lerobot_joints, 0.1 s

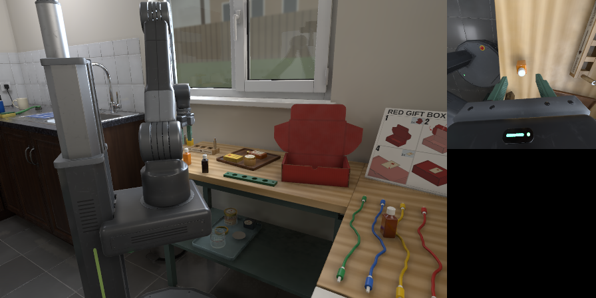R joints -80 38 91 0 51 -58, 205 456 884, 0 0 -100, 67 74 -1, 60. Torso joints 423. Base. Camera -2 -811 1208, 28 92 -28, 95 -30 -3
{"j1.pos": -80.1, "j2.pos": 37.9, "j3.pos": 91.0, "j4.pos": 0.2, "j5.pos": 51.3, "j6.pos": -58.0, "grip.pos": 55, "t1.pos": 423.3, "forward.pos": 0.0, "left.pos": 0.0, "turn_left.pos": 0.0}

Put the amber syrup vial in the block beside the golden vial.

{"j1.pos": -80.2, "j2.pos": 38.4, "j3.pos": 91.3, "j4.pos": 0.2, "j5.pos": 50.5, "j6.pos": -57.9, "grip.pos": 55, "t1.pos": 423.3, "forward.pos": 0.0, "left.pos": -0.1, "turn_left.pos": 0.0}
